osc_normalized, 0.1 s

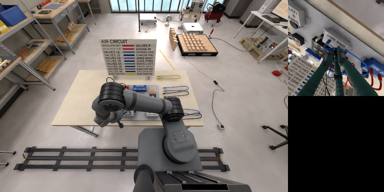R 338 340 81, 50 -17 -85, -81 25 -53, 15. Base. Head 0 57. Camera 10 169 841, 54 0 -84, 0 -100 0

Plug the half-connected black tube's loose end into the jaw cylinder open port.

[-0.001, -0.001, -0.019, 0.000, 0.000, 0.000, 0.99, 0.000, 0.000, 0.000, 0.000, 0.000]
